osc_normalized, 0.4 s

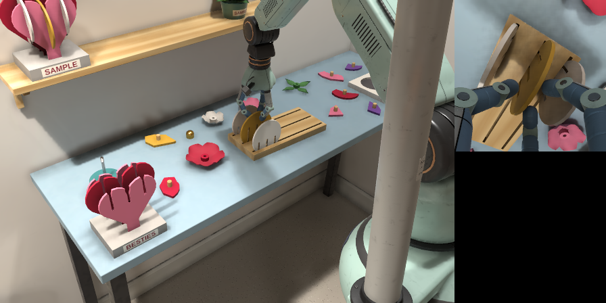R 540 -126 869, -1 0 -100, 100 -8 -1, 29, tips 0 -23 147, 20 12 146, -19 11 146. Base. Camera -262 655 1545, 62 -52 -59, -64 -77 1

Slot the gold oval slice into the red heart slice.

[-0.003, -0.002, -0.009, 0.000, -0.001, -0.014, 0.68, 0.000, 0.031, 0.000, -0.026, -0.012, 0.000, 0.022, -0.017, 0.002, 0.000, 0.000, 0.000]
